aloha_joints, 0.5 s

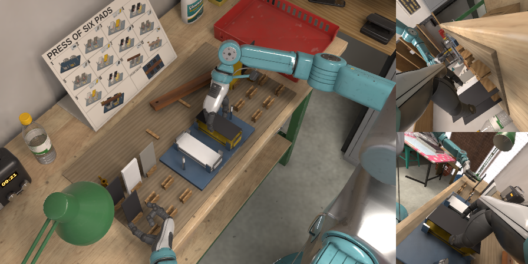R joints 79 12 -62 48 98 -83 -57, 554 -56 985, -17 2 -98, 1 100 2, 33, tips 15 13 124, 15 79 125, 6 44 67. L joints 1 54 -7 105 124 -22 -158, 531 319 983, 98 0 -17, 0 100 0, 39, tips 15 -10 124, 15 -84 125, 7 -44 74. Torso joints 338. Base. Camera 114 597 2107, 35 -43 -83, -79 -62 0
[0.018, 0.944, -0.126, 1.841, 2.168, -0.383, -2.750, 0.40, 0.015, -0.010, 0.124, 0.015, -0.084, 0.125, 0.007, -0.044, 0.074, 1.370, 0.215, -1.081, 0.831, 1.719, -1.454, -0.998, 0.35, 0.015, 0.013, 0.124, 0.015, 0.079, 0.125, 0.006, 0.044, 0.067, 0.338, 0.000, 0.000, 0.000]

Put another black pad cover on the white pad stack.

[0.110, 0.931, -0.177, 1.789, 2.089, -0.416, -2.659, 0.40, 0.015, -0.010, 0.124, 0.015, -0.083, 0.125, 0.007, -0.044, 0.074, 1.358, 0.205, -1.082, 0.801, 1.714, -1.445, -1.026, 0.19, 0.015, 0.017, 0.124, 0.016, 0.075, 0.125, 0.006, 0.044, 0.068, 0.338, 0.000, 0.000, 0.000]
